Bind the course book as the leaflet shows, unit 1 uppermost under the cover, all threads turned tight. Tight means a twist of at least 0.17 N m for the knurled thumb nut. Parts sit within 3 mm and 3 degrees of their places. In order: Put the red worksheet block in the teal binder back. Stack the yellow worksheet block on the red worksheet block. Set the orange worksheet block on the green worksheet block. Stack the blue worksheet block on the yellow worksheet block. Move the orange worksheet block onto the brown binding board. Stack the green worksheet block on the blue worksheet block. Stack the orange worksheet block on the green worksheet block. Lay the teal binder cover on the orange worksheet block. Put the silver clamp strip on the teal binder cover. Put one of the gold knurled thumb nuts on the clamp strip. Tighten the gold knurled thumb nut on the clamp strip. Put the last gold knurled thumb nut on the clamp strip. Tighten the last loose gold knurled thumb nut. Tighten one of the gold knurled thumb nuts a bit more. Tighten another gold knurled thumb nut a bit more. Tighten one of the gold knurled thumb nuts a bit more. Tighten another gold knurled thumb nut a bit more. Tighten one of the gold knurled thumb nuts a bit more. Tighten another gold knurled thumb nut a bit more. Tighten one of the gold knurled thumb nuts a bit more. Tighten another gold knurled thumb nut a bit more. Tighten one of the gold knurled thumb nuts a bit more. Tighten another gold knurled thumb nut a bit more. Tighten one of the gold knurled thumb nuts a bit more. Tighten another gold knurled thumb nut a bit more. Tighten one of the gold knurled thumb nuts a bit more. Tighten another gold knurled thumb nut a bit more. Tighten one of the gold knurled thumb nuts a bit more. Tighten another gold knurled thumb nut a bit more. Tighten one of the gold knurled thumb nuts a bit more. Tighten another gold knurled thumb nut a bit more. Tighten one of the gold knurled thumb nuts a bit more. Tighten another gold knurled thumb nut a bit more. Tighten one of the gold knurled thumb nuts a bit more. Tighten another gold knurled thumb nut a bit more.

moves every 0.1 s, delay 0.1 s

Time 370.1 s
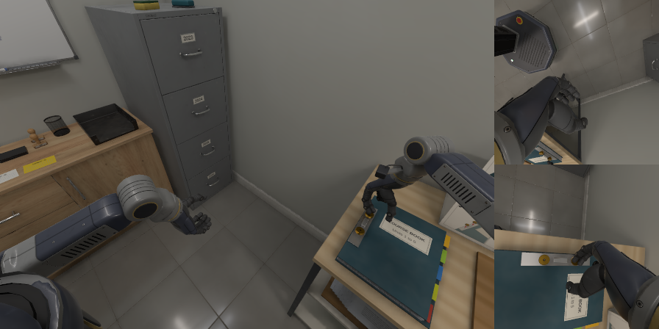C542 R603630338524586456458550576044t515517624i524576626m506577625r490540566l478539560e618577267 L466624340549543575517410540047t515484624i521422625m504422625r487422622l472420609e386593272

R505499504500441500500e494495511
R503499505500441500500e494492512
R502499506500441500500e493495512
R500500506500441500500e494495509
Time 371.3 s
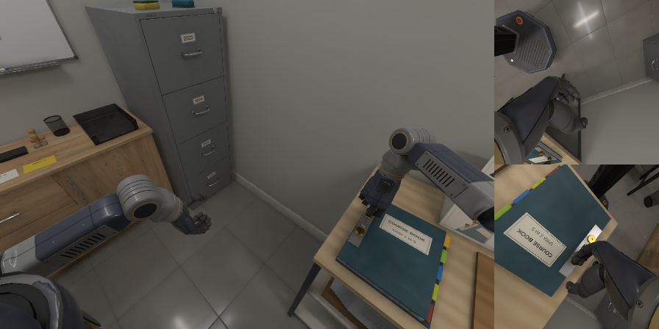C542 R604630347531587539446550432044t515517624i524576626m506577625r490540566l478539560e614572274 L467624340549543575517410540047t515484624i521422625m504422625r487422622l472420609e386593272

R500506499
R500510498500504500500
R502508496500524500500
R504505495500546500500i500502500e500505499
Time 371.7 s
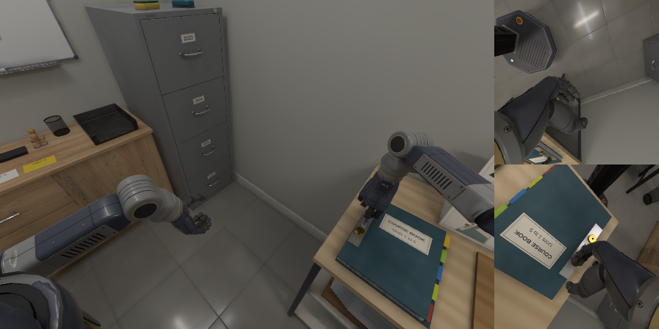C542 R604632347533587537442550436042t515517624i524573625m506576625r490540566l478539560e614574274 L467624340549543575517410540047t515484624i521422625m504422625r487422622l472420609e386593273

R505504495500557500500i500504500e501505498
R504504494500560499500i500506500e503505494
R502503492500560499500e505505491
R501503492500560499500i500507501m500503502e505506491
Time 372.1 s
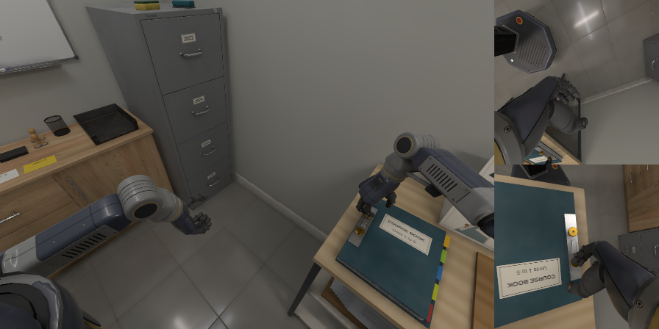C542 R606632343550587500413550500041t515517624i523573625m506575624r490540566l478539560e615576273 L467625340550543575517410540047t515484624i521422625m504422625r487422622l472420609e386593273

R500504492500560499500e506505489
R498504492500560499500i501507501
R497504493500560500500i501508501
R496504494499559500500m500503502e504505491
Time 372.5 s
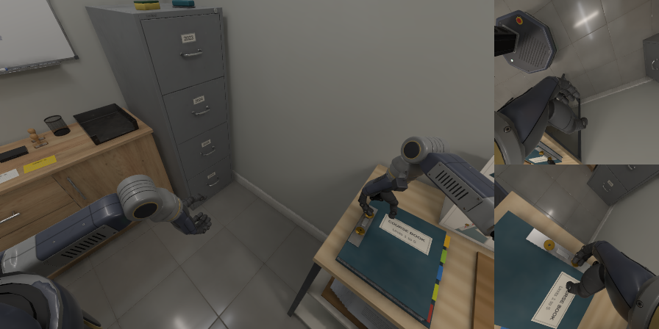C542 R604632339531587462446549568042t515517624i523574625m506575625r490540566l478539560e617577268 L467624340550543575517410540047t515484624i521422625m504422625r487422622l472420609e386593273

R495504495499559500500i501508501e503503494
R494504496499560499500i501509501e502504495
R493505498498560500500m501503501e500505498
R493505500498559500500m501503501e499505499
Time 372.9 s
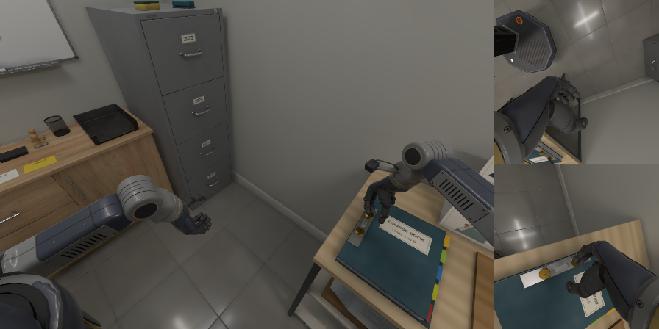C542 R600632339490587452518549585043t515517624i523575625m506576626r490540566l478539560e619579265 L467625340550543575517410540047t515484624i521422625m504422625r487422622l472420609e386593273

R494505501498559500500i502509501e497506502
R494505502499560501500e496507504
R495505504499560501500m500503501e494507507
R496506505498559501500e492508509
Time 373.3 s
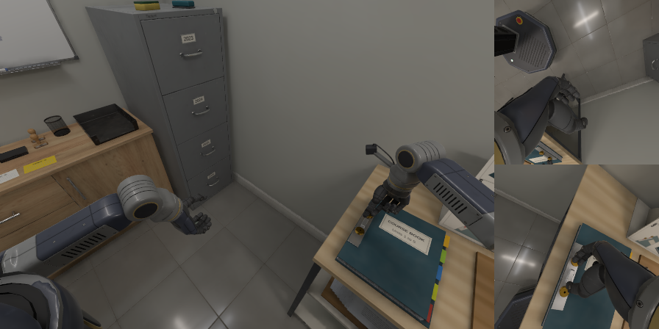C542 R596632342454587484581549531043t515517624i524575625m507577626r490540566l478539560e618581266 L467624340550543575517410540047t515484624i521422625m504422625r487422622l472420609e386593273

R498506505499559501500e491509511
R499506506499559501500i501510500e490510511
R501506506499560502500e489511511
R502505505499556502500e489510511
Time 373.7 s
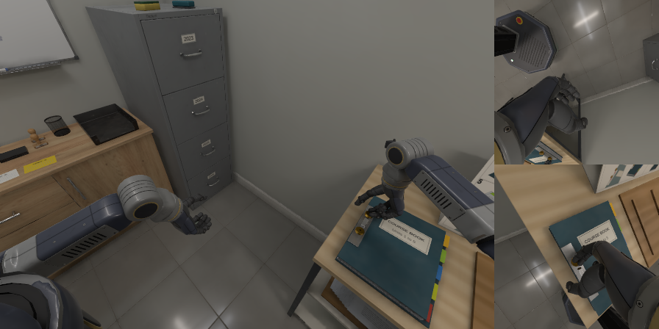C542 R596632346455587521580549465044t515517624i524576625m506577626r490540566l478539560e615584269 L467625340549543575517410540047t515484624i521422625m504422625r487422622l472420609e386593273

R502500502500535501500
R500495500500509501500m500502500
R498494497500478501500i501508501
R497496494500453501500i501504500m500498499e508492492
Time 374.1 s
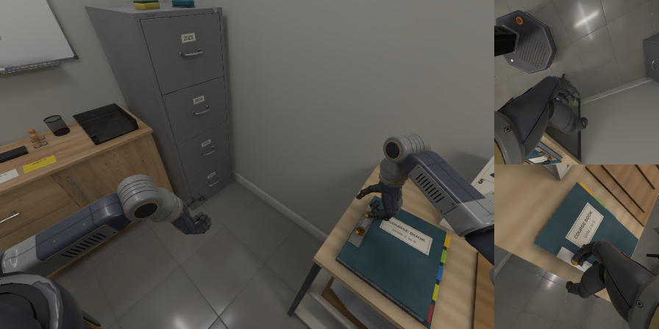C542 R596631347462587531567550445049t515517624i525584626m507579626r490540566l478539560e613585270 L467624340549543575517410540047t515484624i521422625m504422625r487422622l472420609e386593272

R498498492500443500500i500495500e510490490
R498499492500441500500i499492500e509492489
R500500492500441500500i499493500e507494491
R501499493500441500500e506493492
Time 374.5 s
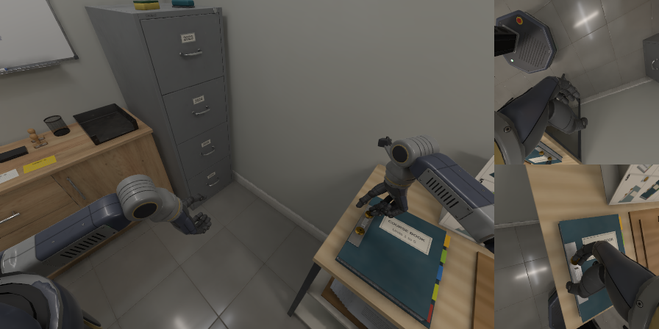C542 R595630343450587496586550507046t515517624i524579626m507577625r490540566l478539560e616582267 L466624340549543575517410540047t515484624i521422625m504422625r487422622l472420609e386593273

R503499493500441500500e505494494
R504499493500441500500e504495495
R505500494500442500500e502496498
R506499496500442500500e500497500
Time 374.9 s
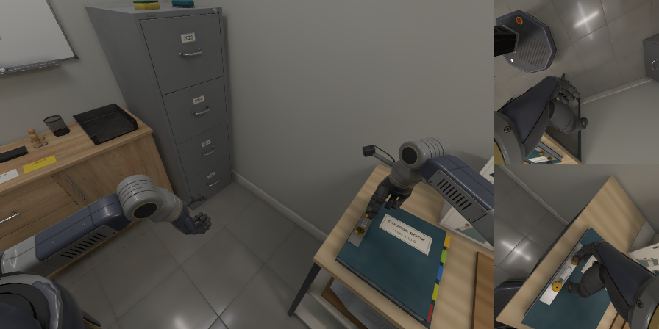C542 R597630339472586458549550571045t515517624i524577626m507577625r490540566l478539560e618579265 L466624340549543575517410540047t515484624i521422625m504422625r487422622l472420609e386593272

R506499497500441500500e499497503
R506499499501441500500e498497505
R507500500500441500500e497496506
R507499501500441500500e495498510
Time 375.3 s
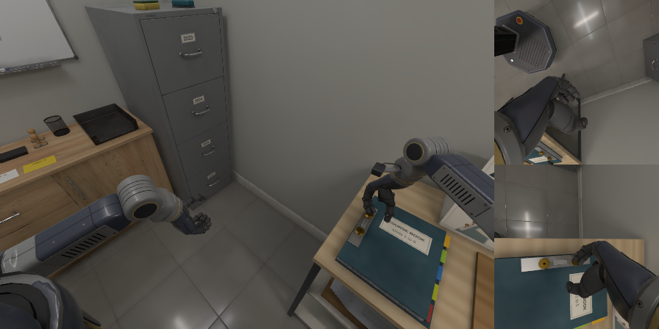C542 R602630338514587452476550583045t515517624i524577626m507577625r490540566l478539560e618578266 L466624340549543575517410540047t515484624i521422625m504422625r487422622l472420609e386593272

R505500503500441500500e494499510
R504500504500441500500e494496511
R503499505500441500500e494495510
R502499506500441500500e494495509
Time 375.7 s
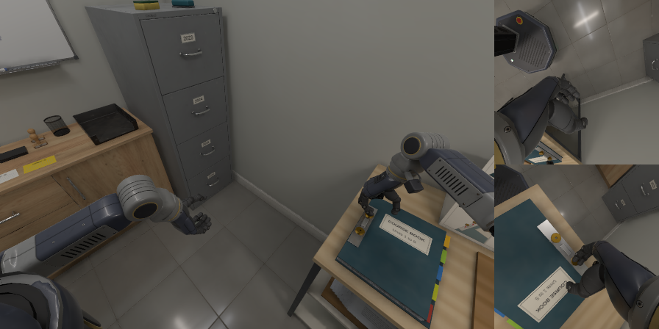C542 R606630341548586486417550524045t515517624i524577626m507577625r490540566l478539560e616575270 L466624340549543575517410540047t515484624i521422625m504422625r487422622l472420609e386593272

R501499506500441500500e494495510
R499499506500441500500e495495508
R497499506500442500500e495496508
R496500504500446500500e497497505
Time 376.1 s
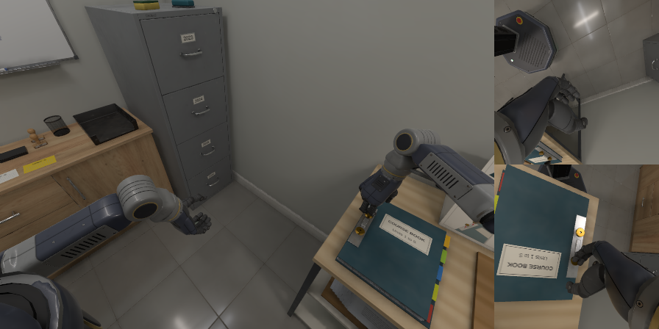C542 R605630345544586524424550459045t515517624i524577626m507577625r490540566l478539560e614574273 L467624340549543575517410540047t515484624i521422625m504422625r487422622l472420609e386593272

R498500502500466500500
R500499500500488500500
R500499500
hold
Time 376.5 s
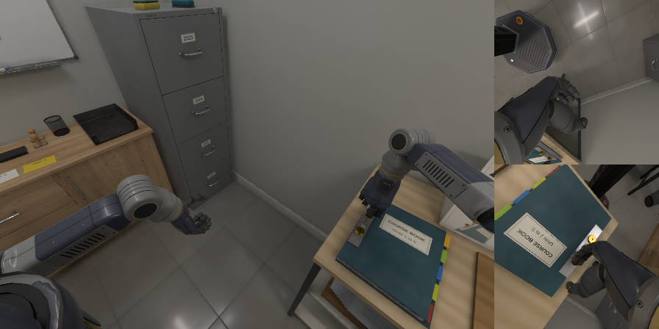C542 R604630347531586539447550432045t515517624i524577626m507577625r490540566l478539560e614573274 L466624340549543575517410540047t515484624i521422625m504422625r487422622l472420609e386593272

R499501499500500500500
R499506499
R500510498500504501500
R502508496500525501500
R504505495500547500500e500505499
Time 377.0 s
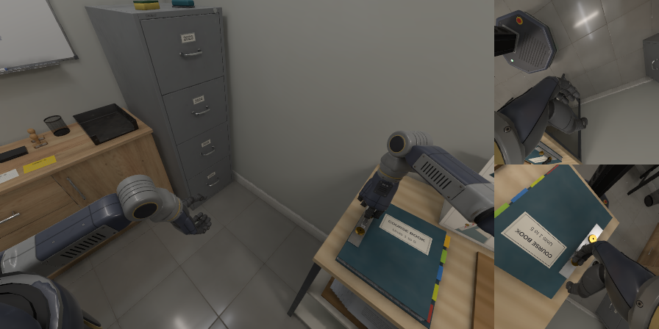C542 R604632347533587537442550436042t515517624i524574625m507576625r490540566l478539560e614575274 L467624340550543575517410540047t515484624i521422625m504422625r487422622l472420609e386593273

R504504495500557499500e501504498
R504504494500559499500i500505500e503506494
R503504492500560500500i500506500e505506491
R502504492500560500500i500507501m499502502e506505489
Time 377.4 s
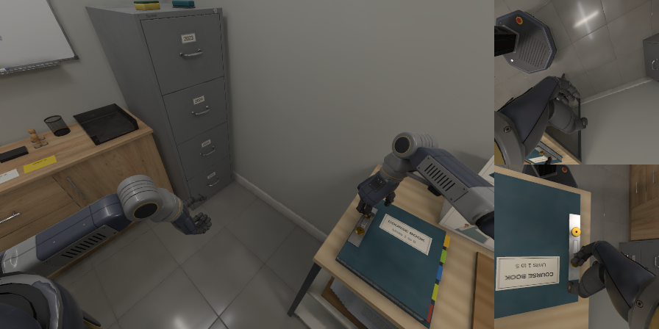C542 R606632344549587505414550490041t515517624i523573625m507575624r490540566l478539560e614576273 L467624340550543575517410540047t515484624i521422625m504422625r487422622l472420609e386593273

R500504492500560499500i501507501m500503502
R498504492499560499500i501508501
R497504493499560499500e505505490
R495504494499559499500i501508501m500503502e505503490
